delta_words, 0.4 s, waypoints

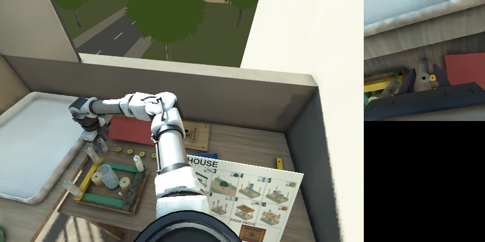R -376 650 465, 0 100 -1, 19 1 98, 44. Base. Camera 718, 0 73 68, 100 0 0

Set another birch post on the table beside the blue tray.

R up 17 tipaway 1 open 1 B500500500
